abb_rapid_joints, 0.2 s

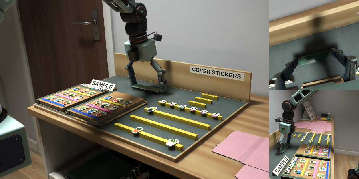R joints -26 58 -17 72 18 41 0, 677 180 27, 21 2 -98, 10 -99 0, 127. Torso joints 345. Camera -84 -603 400, 63 71 -33, 73 -68 -6
MoveAbsJ [-26.0,57.5,-16.7,71.9,17.9,41.1,-0.2], vmax, fine, tool0;
g_MoveTo 127.4;
Set_torso [345.4];

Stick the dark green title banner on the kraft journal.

MoveAbsJ [-26.1,56.5,-16.8,72.3,17.7,41.7,-0.1], vmax, fine, tool0;
g_MoveTo 125.0;
